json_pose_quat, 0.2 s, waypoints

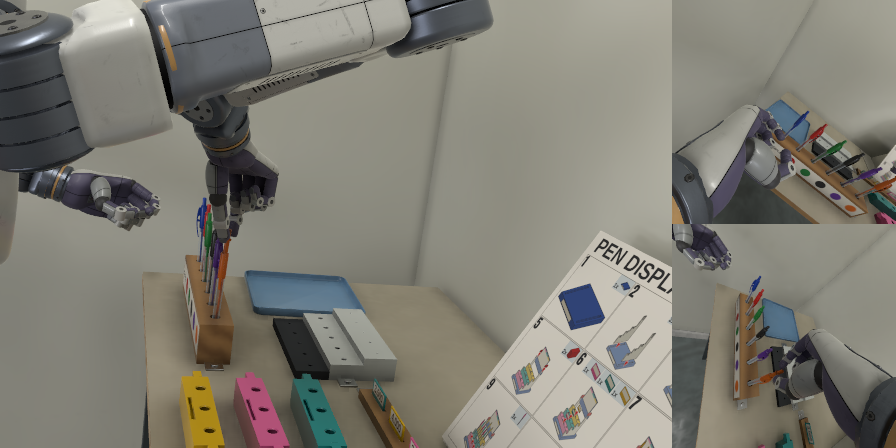R 477 -1 956, 5 -1 -100, 91 41 4, 4, tips 15 33 124, 15 61 125, 7 43 74, -9 40 66, -22 39 59. L 537 262 900, 12 -93 -34, -99 -13 0, 7, tips 18 -31 106, 18 -63 108, 6 -44 74, -10 -41 66, -22 -39 60. Camera -258 -826 1245, 73 64 -23, 68 -73 13
{"right": {"position": [0.477, -0.001, 0.956], "rotation": [0.024, 0.543, 0.839, 0.008], "gripper": 0.004, "thumb": [0.015, 0.033, 0.124], "index": [0.015, 0.061, 0.125], "middle": [0.007, 0.043, 0.074], "ring": [-0.009, 0.040, 0.066], "little": [-0.022, 0.039, 0.059]}, "left": {"position": [0.537, 0.262, 0.900], "rotation": [0.380, 0.616, -0.538, 0.432], "gripper": 0.007, "thumb": [0.018, -0.031, 0.106], "index": [0.018, -0.063, 0.108], "middle": [0.006, -0.044, 0.074], "ring": [-0.010, -0.041, 0.066], "little": [-0.022, -0.039, 0.060]}}

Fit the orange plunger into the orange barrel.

{"right": {"gripper": 0.000, "thumb": [0.015, 0.036, 0.124], "index": [0.016, 0.056, 0.125], "middle": [0.007, 0.043, 0.073], "little": [-0.021, 0.039, 0.059]}, "left": {"thumb": [0.018, -0.031, 0.107], "little": [-0.021, -0.039, 0.060]}}
